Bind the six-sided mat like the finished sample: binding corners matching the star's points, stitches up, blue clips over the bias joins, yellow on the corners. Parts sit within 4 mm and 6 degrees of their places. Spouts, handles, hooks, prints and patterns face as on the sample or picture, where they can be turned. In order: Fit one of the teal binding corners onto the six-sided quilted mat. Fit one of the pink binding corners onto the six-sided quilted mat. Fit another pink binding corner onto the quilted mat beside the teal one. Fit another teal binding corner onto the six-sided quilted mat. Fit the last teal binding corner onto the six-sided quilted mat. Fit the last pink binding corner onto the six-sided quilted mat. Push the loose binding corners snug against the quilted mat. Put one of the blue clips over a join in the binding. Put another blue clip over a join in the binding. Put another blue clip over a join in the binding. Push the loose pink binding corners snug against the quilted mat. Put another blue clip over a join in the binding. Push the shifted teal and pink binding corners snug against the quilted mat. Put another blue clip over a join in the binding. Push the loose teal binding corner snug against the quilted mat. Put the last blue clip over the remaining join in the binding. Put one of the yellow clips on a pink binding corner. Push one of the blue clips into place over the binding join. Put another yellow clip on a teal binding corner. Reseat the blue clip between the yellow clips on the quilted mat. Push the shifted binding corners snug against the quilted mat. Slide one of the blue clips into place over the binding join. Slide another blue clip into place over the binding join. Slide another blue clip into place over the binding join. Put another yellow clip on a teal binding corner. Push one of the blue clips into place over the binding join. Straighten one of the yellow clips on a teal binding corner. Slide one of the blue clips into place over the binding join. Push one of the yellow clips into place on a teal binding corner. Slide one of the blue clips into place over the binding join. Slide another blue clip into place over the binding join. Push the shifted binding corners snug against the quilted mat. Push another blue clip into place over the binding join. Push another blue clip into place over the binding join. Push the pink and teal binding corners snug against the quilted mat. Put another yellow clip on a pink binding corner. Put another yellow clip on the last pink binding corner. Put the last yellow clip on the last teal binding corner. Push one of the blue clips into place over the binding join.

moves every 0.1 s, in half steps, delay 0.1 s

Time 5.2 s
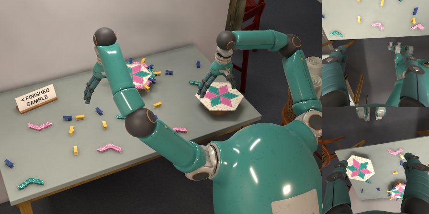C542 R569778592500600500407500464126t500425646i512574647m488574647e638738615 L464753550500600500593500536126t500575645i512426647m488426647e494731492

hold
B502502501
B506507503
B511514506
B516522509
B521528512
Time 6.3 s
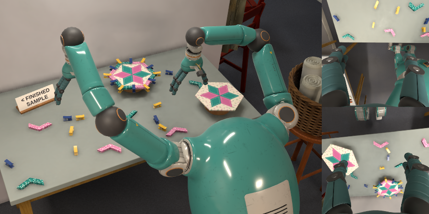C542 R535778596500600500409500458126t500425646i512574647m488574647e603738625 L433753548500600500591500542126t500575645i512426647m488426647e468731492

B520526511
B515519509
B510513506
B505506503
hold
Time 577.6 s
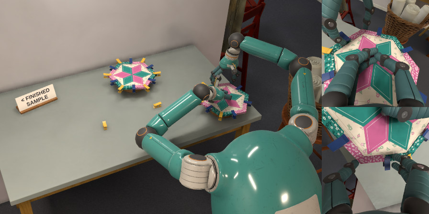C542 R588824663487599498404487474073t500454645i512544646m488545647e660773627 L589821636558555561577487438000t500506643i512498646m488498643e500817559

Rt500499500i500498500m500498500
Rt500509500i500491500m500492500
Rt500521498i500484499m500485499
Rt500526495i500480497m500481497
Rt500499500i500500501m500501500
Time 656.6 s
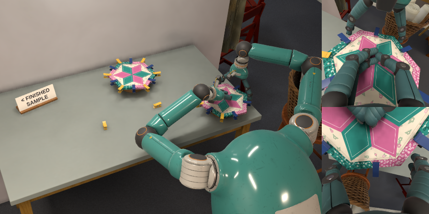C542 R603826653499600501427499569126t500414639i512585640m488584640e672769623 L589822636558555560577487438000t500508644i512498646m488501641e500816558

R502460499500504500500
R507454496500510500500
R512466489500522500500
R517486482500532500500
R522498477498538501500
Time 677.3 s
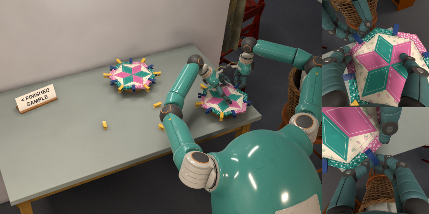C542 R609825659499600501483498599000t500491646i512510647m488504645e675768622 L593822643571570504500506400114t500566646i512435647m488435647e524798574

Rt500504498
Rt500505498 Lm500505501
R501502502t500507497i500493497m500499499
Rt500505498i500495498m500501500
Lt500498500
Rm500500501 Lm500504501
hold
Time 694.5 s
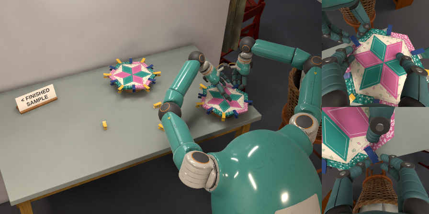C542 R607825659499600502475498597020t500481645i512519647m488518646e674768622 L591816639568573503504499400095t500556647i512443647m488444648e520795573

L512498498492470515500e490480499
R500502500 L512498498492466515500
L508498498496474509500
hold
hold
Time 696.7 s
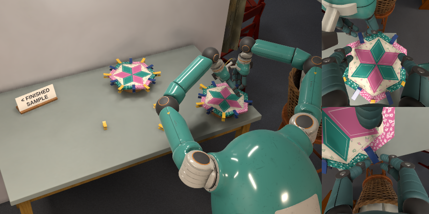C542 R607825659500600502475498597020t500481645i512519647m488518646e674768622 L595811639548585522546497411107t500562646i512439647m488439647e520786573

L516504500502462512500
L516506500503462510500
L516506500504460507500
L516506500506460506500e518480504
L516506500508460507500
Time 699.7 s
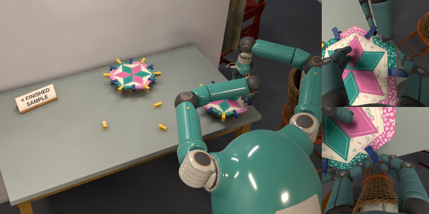C542 R607825659499600502475498597020t500481645i512519647m488518646e674768622 L605824640496578563598517486108t500563645i512439646m488436645e538784577

L492514502496498488500t500494501i500505501m500508502
L488512502495496482500t500484502i500513502m500515503
L489514501495496482500t500474501i500520502m500524503
Lt500476499i500519500m500524502
Lt500480499i500511500m500523502
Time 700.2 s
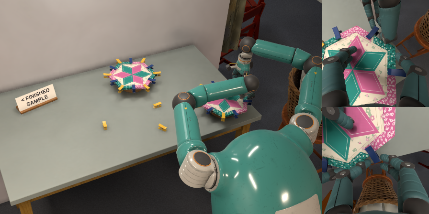C542 R607825659499600502475498597020t500481645i512519647m488518646e674768622 L605823640500578562598512486089t500553647i512457648m488437646e535785576

Rt500499501 Lt500506498i500486498m500506501
Lt500508499m500508502
Lt500508498m500509502
Lt500505499i500493499m500509502
Lt500501500m500509502
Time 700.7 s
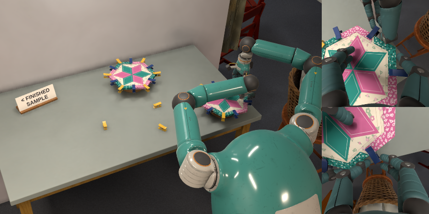C542 R607825659499600502475498597021t500480646i512519647m488518646e674768622 L604823640499578562598512487101t500560645i512444647m488439645e535785576

Lt500499500m500510502
hold
R503500505500504500500 Lt500498500m500511503
R507500512500508500500 Lm500511503
R508502514498510501500 Lm500512503
R507502512497510499500
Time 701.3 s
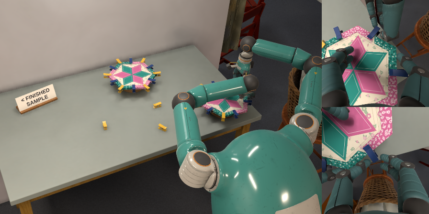C542 R608825661499600501479499598021t500480646i512519647m488518646e674768622 L604823640499578563598512487100t500559645i512443647m488440646e535785576

R497502504 Lm500513503
R490502494500502500500
R487502489 Lm500514503
R488500491 Lm500514503
R491500496 Lm500515503
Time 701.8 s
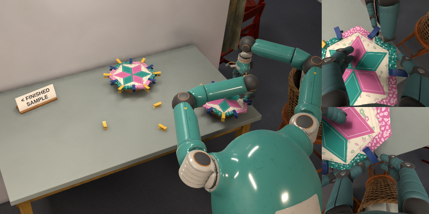C542 R607825660500600501482499598020t500481646i512519647m488518646e673768623 L604823640499578562598512487100t500559645i512443647m488440646e535785576

hold
R495502498t500499500 Lt500499501m500516503
Rt500498500
Lm500517502
Rt500502500i500495499m500497500
Rt500503500i500494499m500495500 Lm500518502
Rt500503501
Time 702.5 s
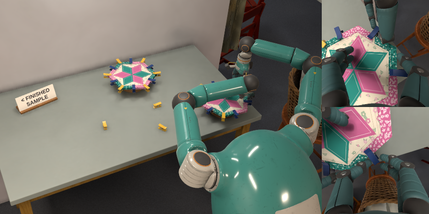C542 R607825659499600501482499598016t500484645i512517647m488517646e673768623 L604823640499578562598512487100t500559646i512443647m488441647e535785576

Rt500503501i500495500m500495500 Lt500498500m500518502
Rt500503501i500496500m500495500 Lm500518502
Rt500504500i500496500m500495500 Lm500519502
Rt500505500i500495500m500495500
Rt500505500i500495500m500495500 Lt500497500
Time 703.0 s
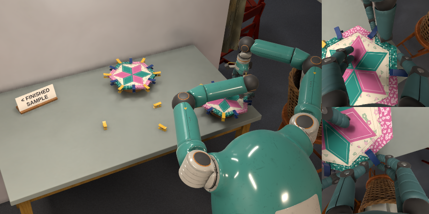C542 R606825659499600501482499598004t500489646i512511647m488509647e673768623 L604823640499578563598512487100t500559646i512443647m488441646e535785576

Rt500499500i500500499m500495500 Lm500519502
Rt500503498i500497498m500499499 Lm500520502
Rt500506497i500495497m500498498
Rt500507497i500494498m500498498
Lm500521501
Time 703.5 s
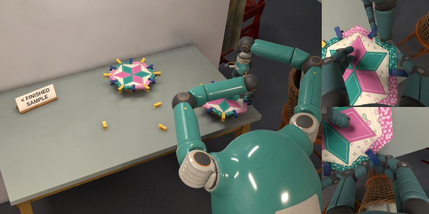C542 R606825659499600501482499598000t500491645i512511647m488505645e673768623 L604823640499578563598512487099t500559645i512443647m488441647e535785576

Rt500503499i500495498m500501500
Rm500501500
Lt500497500
Lm500521502
Lt500496500
Lm500522502
hold
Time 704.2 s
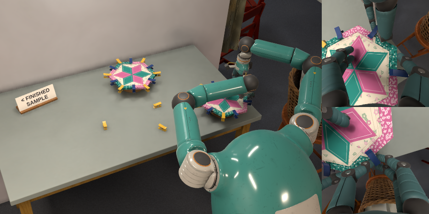C542 R606825659499600501482499598000t500491645i512511647m488505645e673768623 L604823640499578563598512487099t500559645i512443647m488442646e535785576

R500500500 Lt500496501
hold
Rt500502499m500501501 Lm500523502
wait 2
R502500499500496500500t500503499i500494498m500499500 Lt500495501
R503500496500490500500t500505498i500492498m500497499 Lm500524502
R504500495499486498500t500506497i500493497
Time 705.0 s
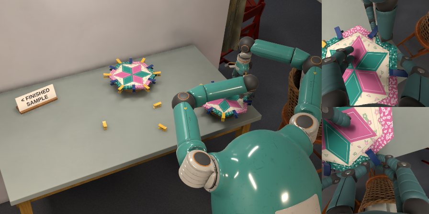C542 R606825658499600501480498598000t500491645i512511647m488506646e673768622 L604823640499578562598512487099t500559645i512443647m488442646e535785576

R506500494499486498500t500507497i500491497m500497499
R506500494500486500500t500507496i500489495m500496498
R506500494498486501500t500508496i500486495m500496498 Lm500525502
R504502495497490499500t500509496i500484494m500495498
Ri500482492m500494497
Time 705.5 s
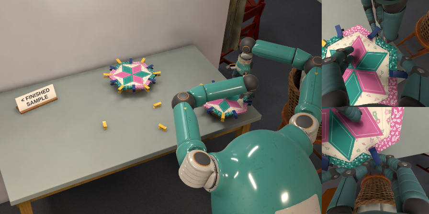C542 R607825657499600502469498595000t500494644i512514648m488503645e674768622 L604823640499578562598512487099t500559645i512443647m488442646e535784576

Rt500510495i500480492m500493497
Ri500480491 Lt500494501m500526502
Rt500510495
Ri500479491
Lm500527502
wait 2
R501502502499494507500 Lm500527501
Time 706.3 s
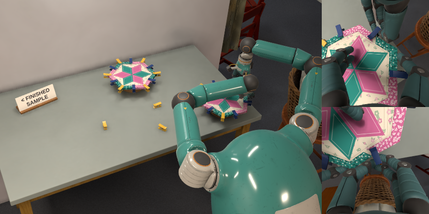C542 R607825657499600501467498595000t500495644i512514648m488502644e674768622 L604823640499578562598512487100t500559645i512443647m488442647e535784576

R501504506500488513500 Lt500493500
R500504504500488513500 Lm500527501
R499504503501490511500
Lt500493501m500528501
R500502500499496503500
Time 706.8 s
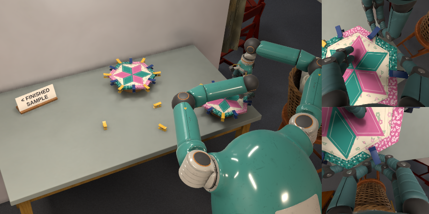C542 R607825658490599503460493592000t500495644i512511647m488502644e679769621 L604823640499578562598512487099t500559645i512443647m488442647e535784576

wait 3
Lm500529500
hold
R500502500
hold
hold
R501502502499498498500
R502502504499496498500 Lm500529500
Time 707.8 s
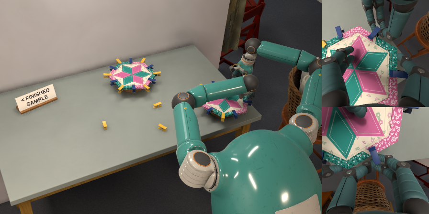C542 R607825659489599502459493591000t500495644i512511647m488502644e679769621 L604823640499578562598512487099t500559645i512443647m488442646e535784576

R504502503500494500500
R506502499500494500500 Lt500492501
R508502498497494499500 Lt500492502
R507502496497496499500 Lt500491502m500529500
hold
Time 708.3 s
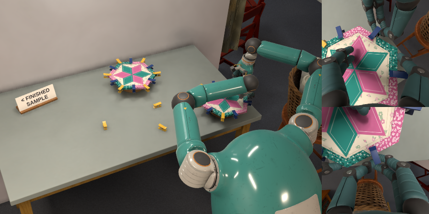C542 R607825659489599502455493589000t500495644i512511647m488502644e679769620 L604823640499578562598512487100t500560645i512443647m488442646e535784576

R505504497499498498500
hold
Lt500491501
Rt500509496 Lm500526501
hold
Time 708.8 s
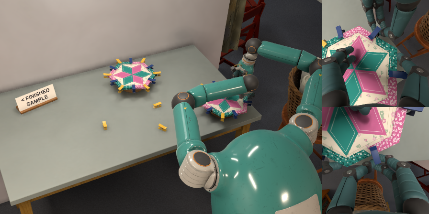C542 R608825658489599502455493589000t500495644i512512647m488502644e680769620 L604823640499578562598512486097t500558646i512443647m488445646e535784576

hold
Lt500491500m500525501
R504504498498500501500
R503504496501500511500 Lm500525502
R501506497503498519500i500480491m500493497 Lm500524502
R504506498503498523500
R503506501502500521500 Lm500523502
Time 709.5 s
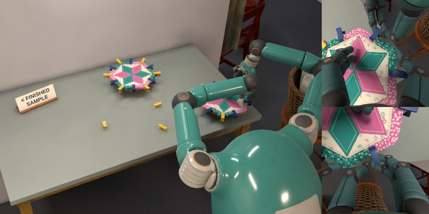C542 R608826658478598504456486589000t500495644i512511647m488502644e686770618 L604823640499578563598512487096t500557645i512443647m488444647e535784576

R502504499501500515500
R502504499
R502504499 Lt500493501
Lm500522501
R500502500
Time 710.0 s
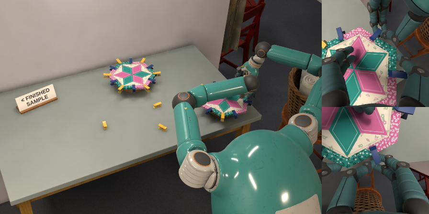C542 R609826658472596505457483589000t500496644i512511648m488502644e689770616 L604823640499578563598512487096t500557645i512443647m488445647e535784576

Lt500493501
R498502501499500498500 Lt500494501m500521501
R496500502492498489500t500507497i500479490
R496498500482498480500 Lm500520501
R496498500479500475500e444494526
R496498500481500474500 Lm500519501
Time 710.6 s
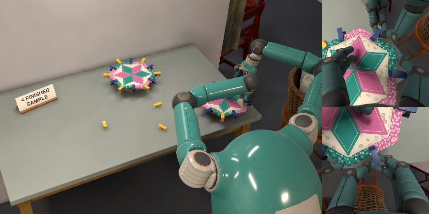C542 R608826658484599496456497590000t500495644i512510647m488502644e681770620 L604823640499578563598512487097t500558646i512443647m488445647e535784576

R497496499483496473500
R499498498484494475500t500510495i500481490 Lt500494501
R503500496490494482500 Lm500519502
R504502495495494491500 Lt500495501m500518502
hold
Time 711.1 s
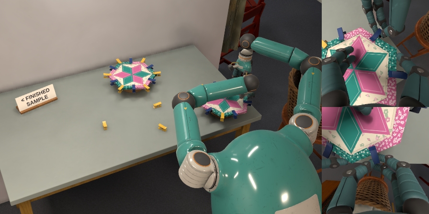C542 R609825657500599486454512588000t500493645i512512647m488500644e671770624 L604823640499578562598512487097t500558646i512443647m488445647e535784576

R503502496
Lt500495500m500517501
Lm500517502
hold
Rt500514493i500478489m500493496 Lm500516502
R502502495496498497500t500516492i500476488m500491495
R502500492496496497500
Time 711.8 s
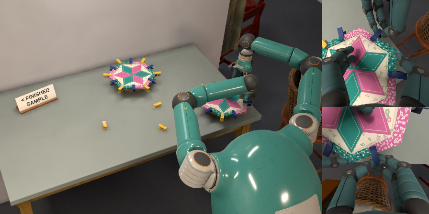C542 R609825657500599486453512588000t500493645i512512647m488500644e671770624 L604823640499578562598512487097t500558645i512443647m488444647e535785576

R502500492496494497500 Lm500515502
R503500494499494498500 Lt500496501
hold
Lm500514502
R501502497496498497500 Lt500497500
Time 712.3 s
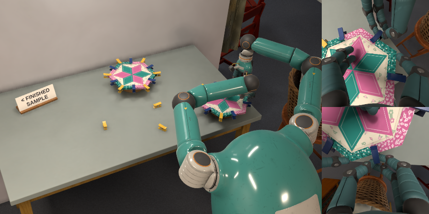C542 R609825656500599486451512586000t500493645i512512647m488500644e672769623 L604823640499578562598512487096t500557646i512443647m488445647e535785576

Lm500513502
hold
hold
Lm500512502
hold
hold
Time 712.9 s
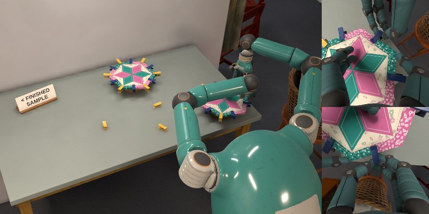C542 R609825656501599486450512586000t500493645i512512647m488500644e672770623 L604823640499578562598512487097t500558645i512443647m488445647e535785576

Lt500498501m500511502
hold
hold
Lm500510502
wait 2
Lm500509502
Lt500498500
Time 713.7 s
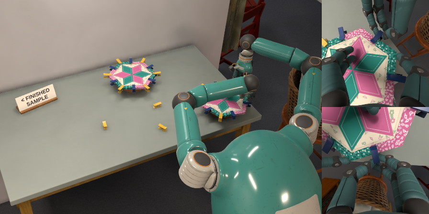C542 R609825656501599486450513586000t500493645i512512647m488500644e672770623 L604823640499578562598512487097t500558646i512443647m488444647e535785576

hold
Lm500508502
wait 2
Lm500508502
Lm500507502
hold
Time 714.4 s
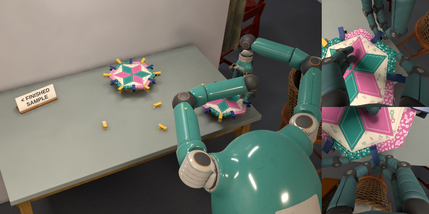C542 R609825656501599486450513586000t500493645i512511647m488500644e672770623 L604823640499578562599512487097t500558646i512443647m488444647e535785576

Lt500499500
Lm500507502
hold
Lm500506502
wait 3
Lm500506502
